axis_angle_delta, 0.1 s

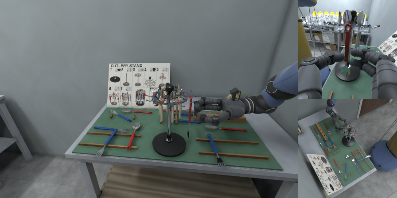R 612 -411 177, -15 98 -12, 99 15 0, 13, tips 0 -18 158, 15 17 160, -15 17 161. Base. Camera 76 -320 504, 88 16 -44, 15 -99 -5

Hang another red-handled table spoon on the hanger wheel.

position: 0.9 -2.7 -0.4; rotation: -0.31 -0.93 0.22 9.3; gripper: 1.3; thumb: 0.0 0.0 0.0; index: 0.0 0.0 0.0; middle: 0.0 -0.1 0.0
base: 0.0 0.0 0.0
